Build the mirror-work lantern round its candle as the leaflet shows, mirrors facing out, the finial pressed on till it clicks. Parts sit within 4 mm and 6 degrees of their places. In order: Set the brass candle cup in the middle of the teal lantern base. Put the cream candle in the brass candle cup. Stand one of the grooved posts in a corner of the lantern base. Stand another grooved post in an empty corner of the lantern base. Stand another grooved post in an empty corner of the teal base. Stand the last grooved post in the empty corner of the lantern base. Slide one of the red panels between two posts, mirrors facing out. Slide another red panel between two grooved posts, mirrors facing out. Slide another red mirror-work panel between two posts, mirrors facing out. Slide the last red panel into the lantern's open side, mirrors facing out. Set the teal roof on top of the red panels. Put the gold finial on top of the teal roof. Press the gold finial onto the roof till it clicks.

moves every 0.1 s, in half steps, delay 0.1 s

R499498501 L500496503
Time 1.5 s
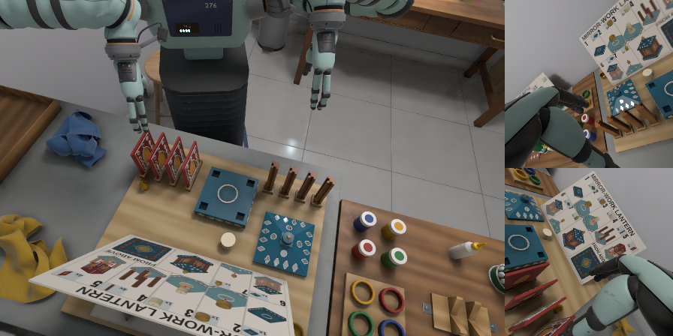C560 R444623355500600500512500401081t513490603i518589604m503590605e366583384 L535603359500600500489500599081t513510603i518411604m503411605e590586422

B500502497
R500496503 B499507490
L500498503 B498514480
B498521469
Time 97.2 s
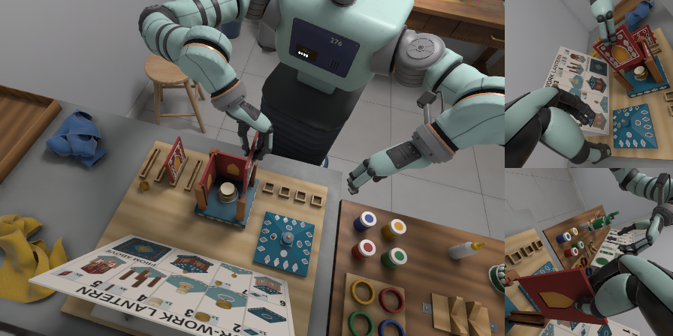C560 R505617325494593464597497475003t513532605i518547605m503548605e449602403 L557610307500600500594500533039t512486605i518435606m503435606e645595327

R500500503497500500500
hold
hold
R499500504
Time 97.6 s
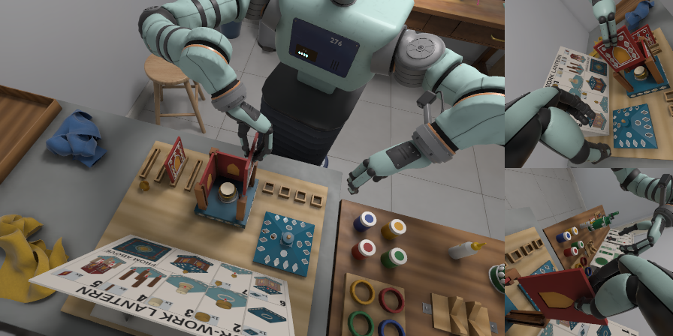C560 R505617325494593463597497475003t513532605i518547605m503548605e449603403 L557610307500600500594500533039t512486605i518435606m503435606e645595327

R497504503
R499506501
R500508503
R501510504
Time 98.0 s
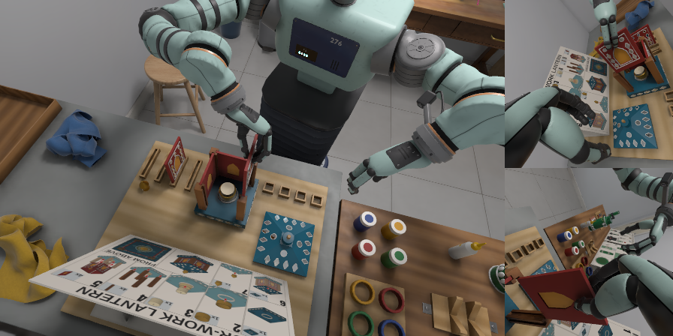C560 R504619325494593463597497475003t513532605i518547605m503548605e449604403 L557610307500600500594500533039t512486605i518435606m503435606e645595327

R500508503
R500504503
hold
hold
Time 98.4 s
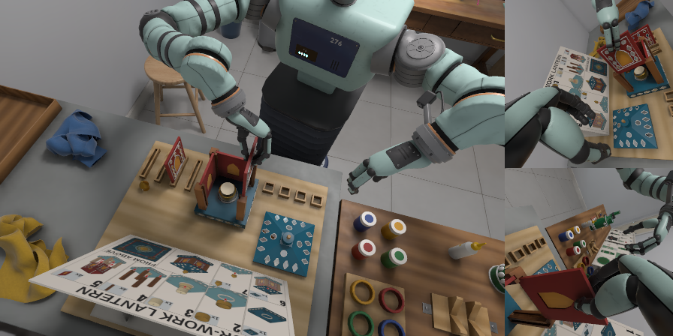C560 R504621325494593463597497475003t513532605i518547605m503548605e449605403 L557610307500600500594500533039t512486605i518435606m503435606e645595327

hold
R499508504
R499520504
R500536503
R500550503
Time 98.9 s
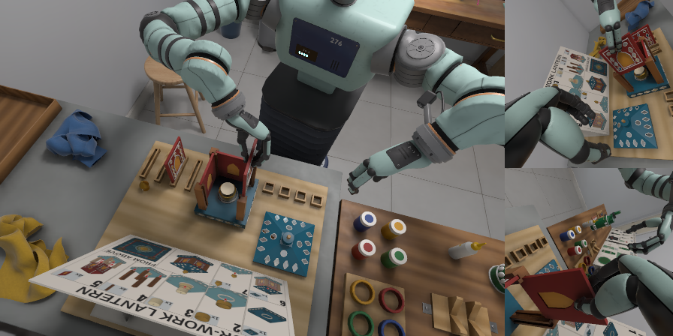C560 R504625325494593463597497475003t513532605i518547605m503548605e448608404 L557610307500600500594500533039t512486605i518435606m503435606e645595327

R500556503
R500556503
R500556503
R499554504t499503499
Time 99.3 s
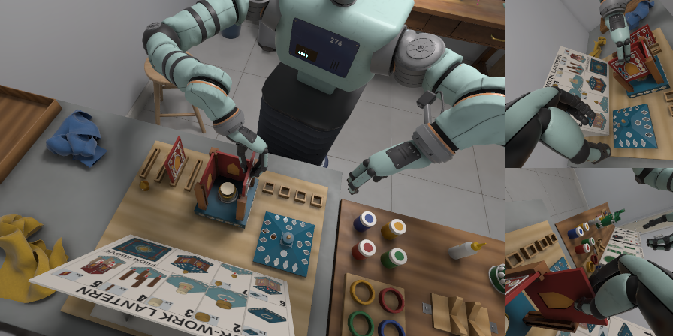C560 R504638325494593463597497475003t513532605i518547605m503548605e448617405 L557610307500600500594500533039t512486605i518435606m503435606e645595327

R500546506e500524506
R501534504
R500522503
R500514503
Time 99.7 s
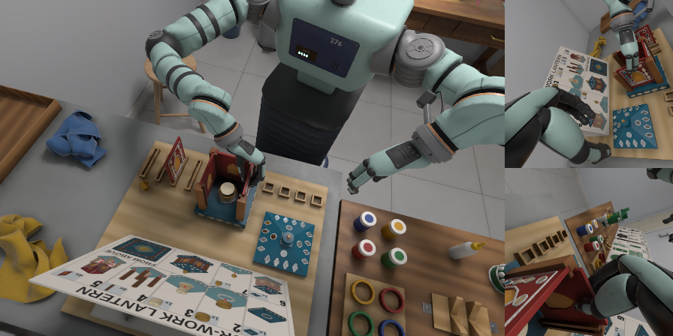C560 R504648325494593463597497475003t512532605i518547605m503548605e448621407 L557610307500600500594500533039t512486605i518435606m503435606e645595327

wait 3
Rt500502500i500499500
Rt501500500i500499500m500499500
Rt500499500i500501500m500501500
Rt500498500i500502500m500502500
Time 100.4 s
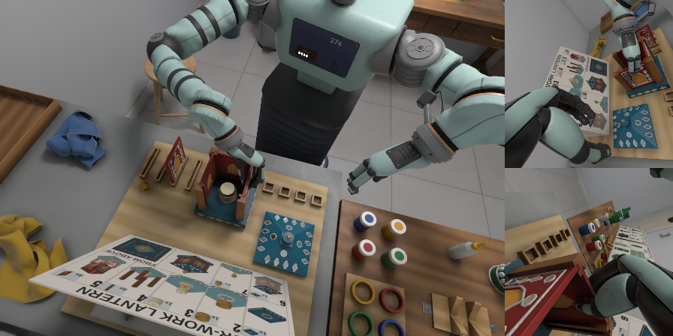C560 R504649326494593463597497475005t512531605i518548606m503548605e448622407 L557610307500600500594500533039t512486605i518435606m503435606e645595327

Rt500498500i500503500m500503500
Rt500497500i500503500m500504500
Rt500495500i500504500m500504500
hold
Rt501497500
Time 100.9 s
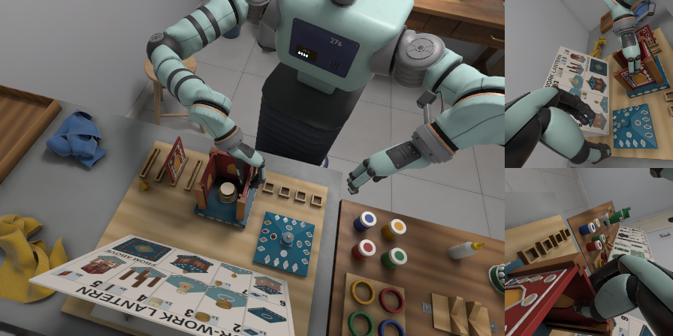C560 R504649326494593463597497475013t512527605i518552606m503553605e448622407 L557610307500600500594500533039t512486605i518435606m503435606e645595327

hold
hold
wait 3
R500486503
R500472503
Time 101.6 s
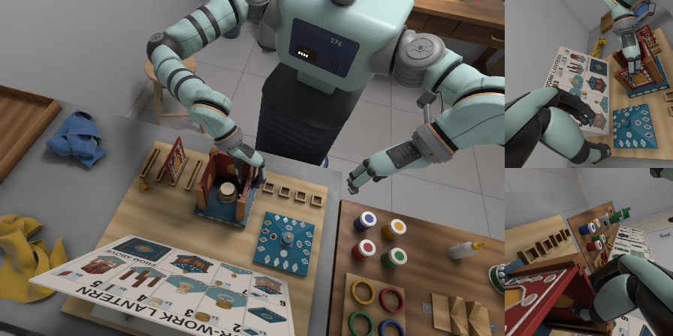C560 R504649326494593463597497475016t513525605i518553606m503554605e448621407 L557610307500600500594500533039t512486605i518435606m503435606e645595327

R500450503
R496430504
R481424512
R464430521
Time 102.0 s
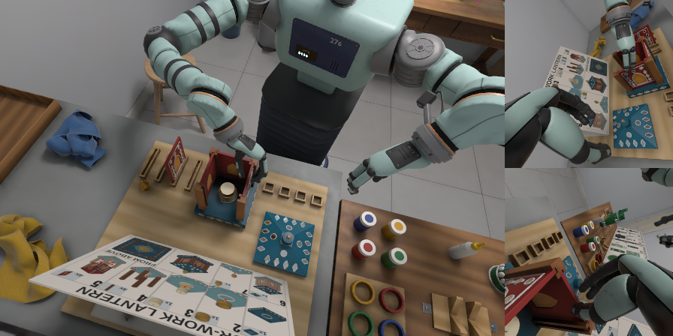C560 R503637326494593463597497475016t513525605i518553606m503554605e447613407 L557610307500600500594500533039t512486605i518435606m503435606e645595327

R442458532501500499500
R422486540t500499500i499502500m500502500
R415508544503500500500t500498500
R413520545
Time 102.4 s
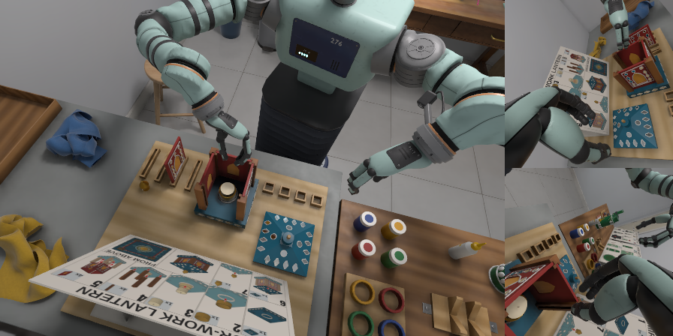C560 R489630333494593463597496475017t513525605i518554606m503555605e440611417 L557610307500600500594500533039t512486605i518435606m503435606e645595327

R413526545503500500500i500501500
R415526544
R416528545
R419532543503500500500
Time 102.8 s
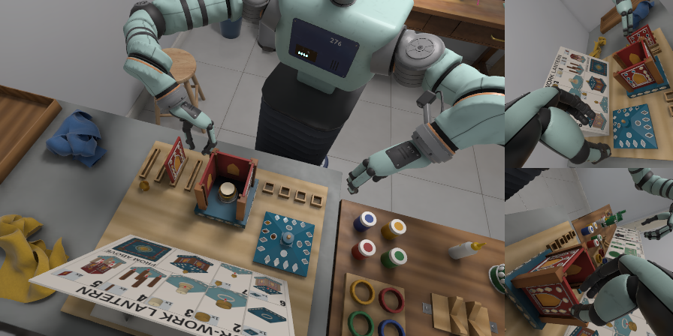C560 R470636342494593465597496475020t513523605i518555606m503556605e435615431 L557610307500600500594500533039t512486605i518435606m503435606e645595327

R430538537
R446540530
R469534517
R489524508501502501500
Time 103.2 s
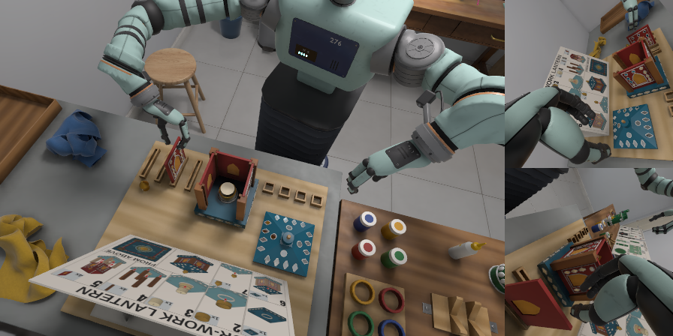C560 R456645349495594465597496475020t513523605i518556606m503556605e433618439 L557610307500600500594500533039t512486605i518435606m503435606e645595327

R499512504
hold
hold
hold
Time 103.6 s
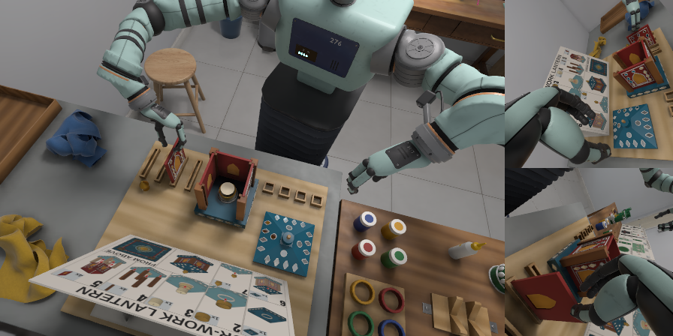C560 R455648350494594466597497474020t513523605i518556606m503556605e433619439 L557610307500600500594500533039t512486605i518435606m503435606e645595327

hold
hold
R503496500
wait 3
R500506503
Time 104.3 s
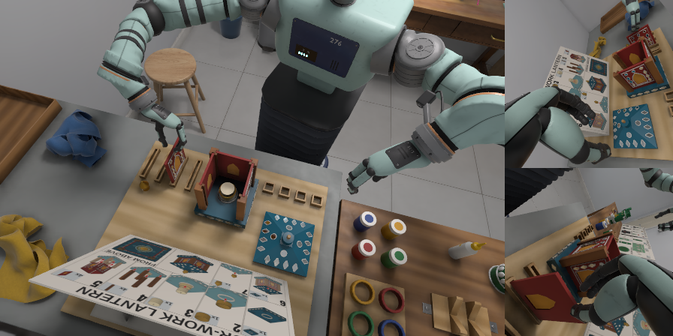C560 R455648350494594466597497474020t513523605i518556606m503556605e433619439 L557610307500600500594500533039t512486605i518435606m503435606e645595327

R500516503t500504500i500496500m500497500
R501526501t500506500i500494500m500494500
R501530501t500506500i500494500
R501526501t500506500i500494500m500494500
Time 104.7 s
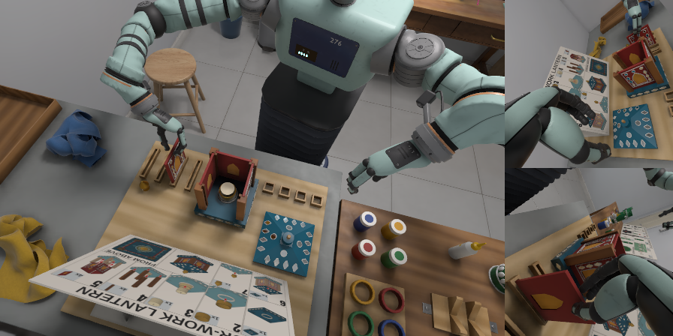C560 R455653349494594466597497474010t513528605i518551606m503551606e434622440 L557610307500600500594500533039t512486605i518435606m503435606e645595327

R501520501t500506500i500494500m500494500
Rt500506500i500493500m500494500
R500500503t500502499m500494499
Rt500504498i500497498m500499499
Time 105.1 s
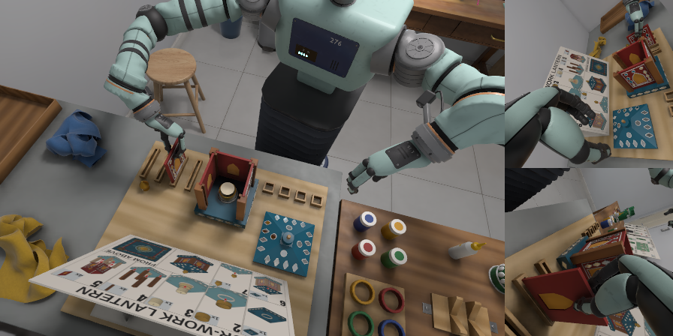C560 R455656350494594466597497474003t512530605i518545606m503545606e434624440 L557610307500600500594500533039t512486605i518435606m503435606e645595327

hold
hold
Rt501505499
R501494501
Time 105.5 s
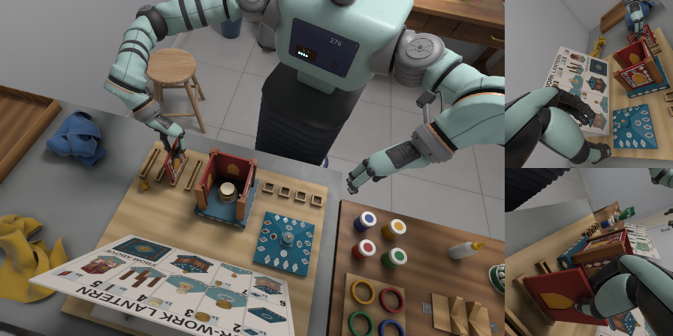C560 R455656349494594466597497474003t513531605i518546605m503547606e434624440 L557610307500600500594500533039t512486605i518435606m503435606e645595327

R501484501
R501472501
R501456501500502500500
R503442503500508500500
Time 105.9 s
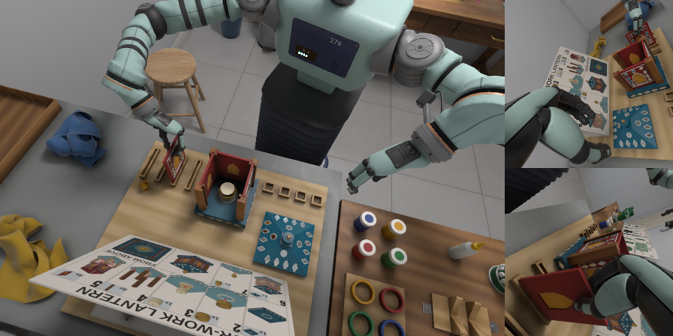C560 R455651349494594466596497474003t513531605i518546605m503547606e434621439 L557610307500600500594500533039t512486605i518435606m503435606e645595327

R503428503500520500500
R503418503500536500500
R506404500500548500500
R509396497499554499500
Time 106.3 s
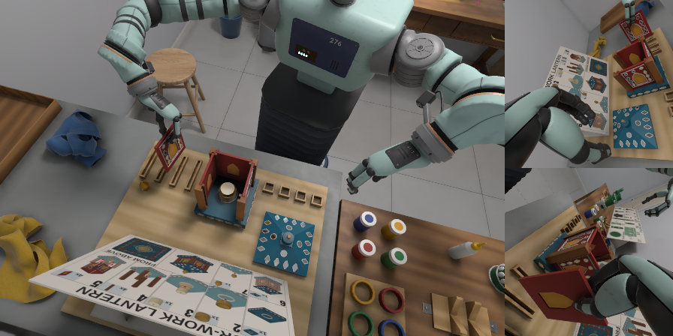C560 R455633349485594469587498450003t513531605i518546605m503547606e432610442 L557610307500600500594500533039t512486605i518435606m503435606e645595327

R516402487499556499500
R527416476500558500500
R542434460500560500500
R554452447499560499500
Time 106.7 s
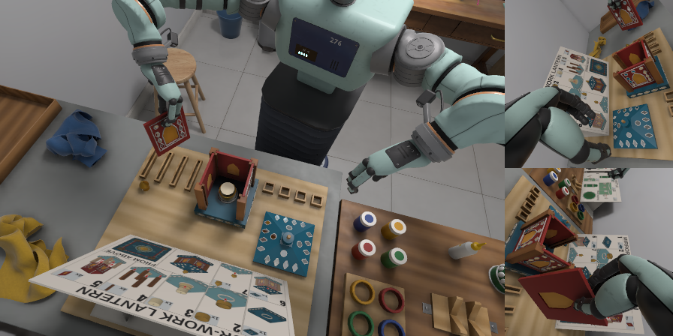C560 R460615344473594479556498417003t513531605i518546605m503547606e433597436 L557609307500600500594500533039t512486605i518435606m503435606e645595327

R567472434499560499500
R576488426500558500500
R579496423499556501500
R577500425499556501500
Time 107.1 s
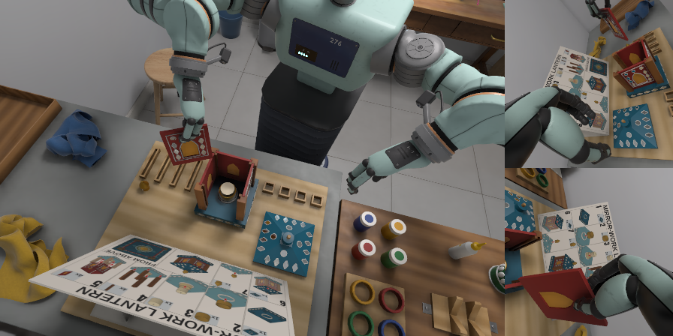C560 R476612328467594493514498401003t513531605i518546605m503547606e444587413 L557610307500600500594500533039t512486605i518435606m503435606e645595327

R570504432499554501500
R560510444499548501500
R539516465499534501500
R517516486497520500500
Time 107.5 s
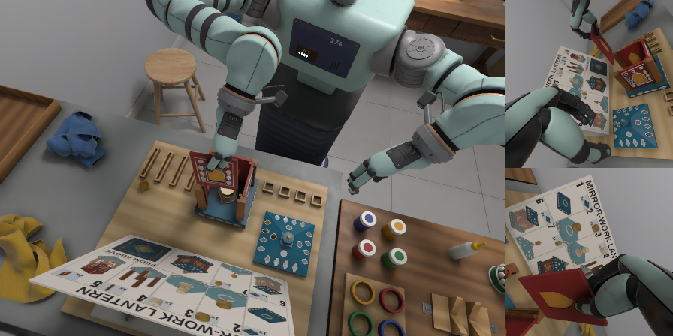C560 R488614316466594505479497402003t513531605i518546605m503547606e462581396 L557610307500600500594500533039t512486605i518435606m503435606e645595327

R504510499497510500500
R500502503500502500500
hold
hold
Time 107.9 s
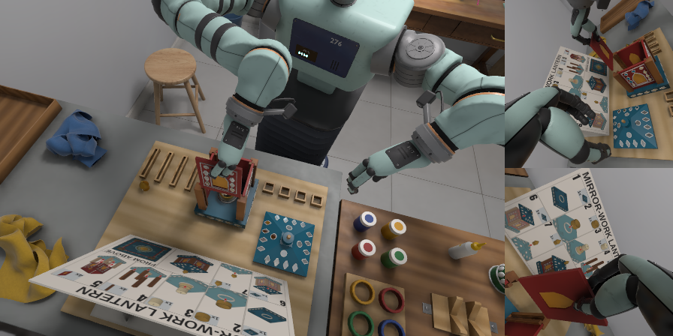C560 R489616315466594506475497403003t513531605i518546605m503547606e463581394 L557610307500600500594500533039t512486605i518435606m503435606e645595327

hold
hold
R499498504
R497498506
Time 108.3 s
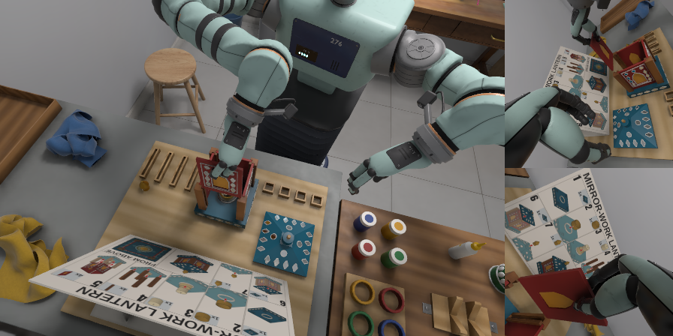C560 R489616315466594506475497403003t513531605i518546605m503547606e463581394 L557610307500600500594500533039t512486605i518435606m503435606e645595327

hold
hold
hold
R500500503501502501500
R500502503504502501500
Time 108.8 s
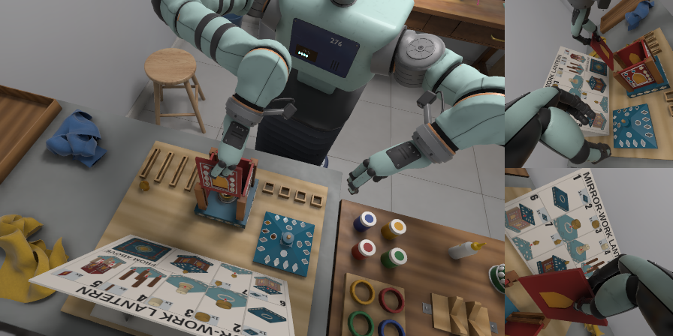C560 R489616315466594506475497403003t513531605i518546605m503547606e464581394 L557610307500600500594500533039t512486605i518435606m503435606e645595327

R500502503
R500500503503500500500
hold
R500498503
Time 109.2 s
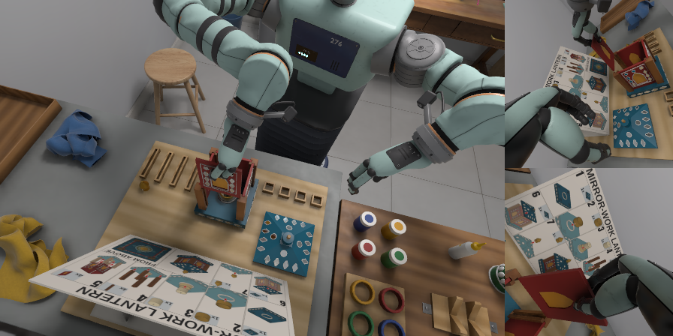C560 R489617315466593509474500403003t513531605i518546605m503547606e464581394 L557610307500600500594500533039t512486605i518435606m503435606e645595327

hold
hold
R500500506
R498502507
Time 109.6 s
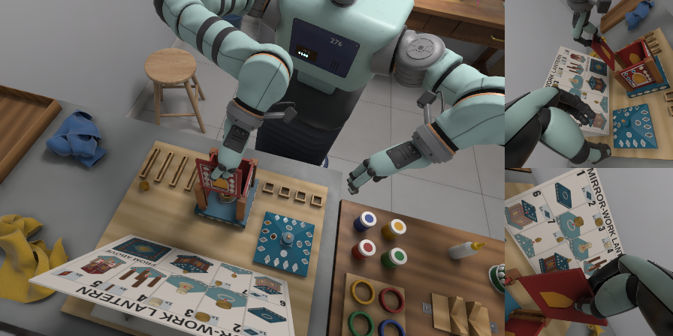C560 R489617315466593509474500403003t513531605i518546605m503547606e464581394 L557610307500600500594500533039t512486605i518435606m503435606e645595327

R499506504
R499510504
R500510503
R500508503
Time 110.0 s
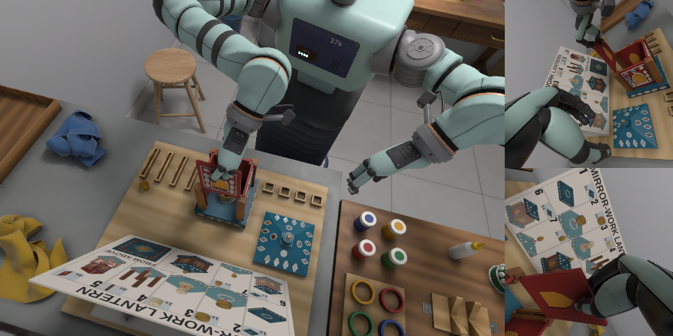C560 R489620315466593509474500403003t513531605i518546605m503547606e464582394 L557610307500600500594500533039t512486605i518435606m503435606e645595327

R500504503
hold
hold
hold
hold
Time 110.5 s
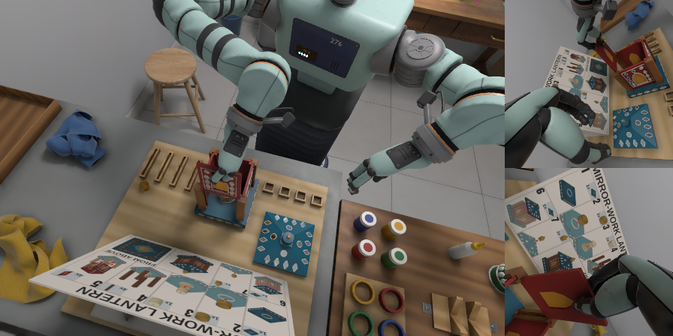C560 R489621315466593509474500403003t513531605i518546605m503547606e464583393 L557610307500600500594500533039t512486605i518435606m503435606e645595327

R499508504
R500522506
R499536504
R500548503
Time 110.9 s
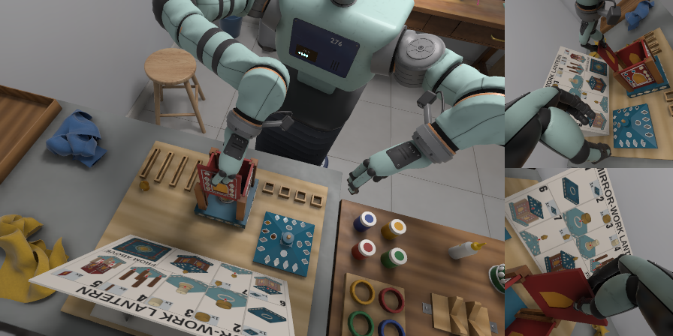C560 R489626316465593509474500403003t513531605i518546605m503547606e463586393 L557610307500600500594500533039t512486605i518435606m503435606e645595327

R500554503
R500556503
R501558504
R500554503
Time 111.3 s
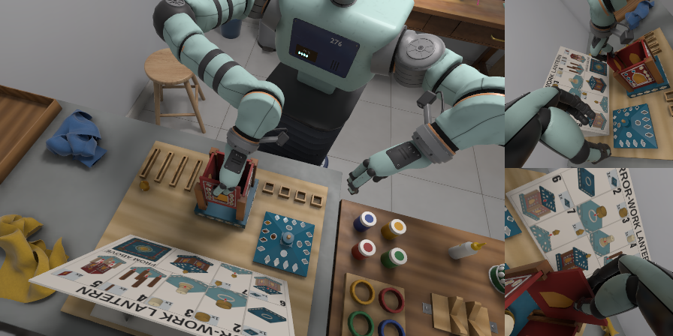C560 R489639316466593509474500403003t513531605i518546605m503547606e462593392 L557610307500600500594500533039t512486605i518435606m503435606e645595327

R500544503
R499534504
R499522504
R500514503
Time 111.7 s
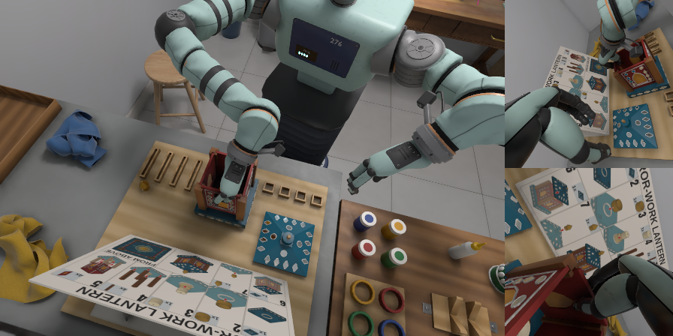C560 R489648316465593509474500403003t513531605i518546605m503547606e462598392 L557610307500600500594500533039t512486605i518435606m503435606e645595327

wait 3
Rt500502500i500499500
Rt499500500i500499500m500499500
Rt500499500i500501500m500501500
Rt500498500i500502500m500502500
Rt500498500i500503500m500503500
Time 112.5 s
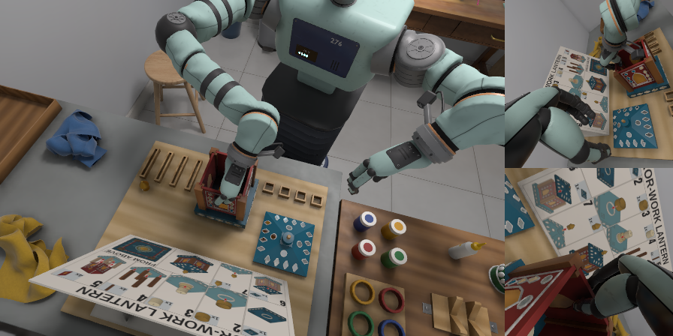C560 R489649315466593509474500403005t512530605i518547606m503547606e462598391 L557610307500600500594500533039t512486605i518435606m503435606e645595327

Rt500497500i500503500m500504500
Rt500495500i500505500m500506500
Rm500504500
Rt500498500
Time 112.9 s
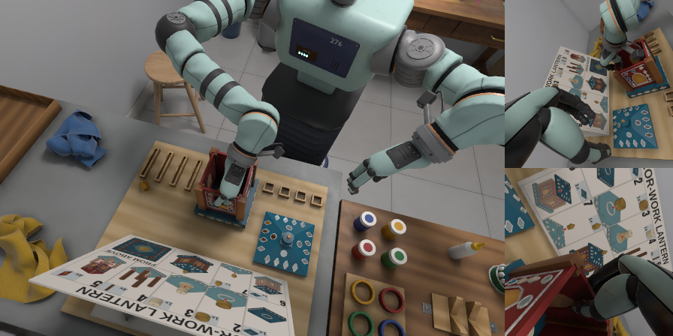C560 R489649315466593509474500403013t512526605i518551606m503553606e462598391 L557610307500600500594500533039t512486605i518435606m503435606e645595327

hold
Rt500500499
hold
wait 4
R500486503 L493506501
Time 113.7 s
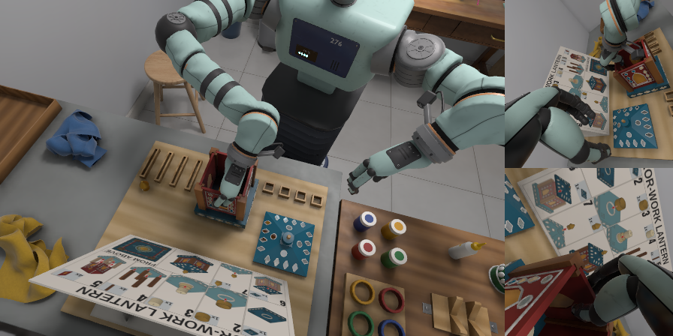C560 R489649315466593509474500403016t512525604i518553606m503554606e462598391 L557610307500600500594500533039t512486605i518435606m503435606e645595327

R499472504 L487520498500502500500
R499452504 L475540494
R496436507500496497500 L465558490500502500500
R483430517500480492500 L456570487500504500500
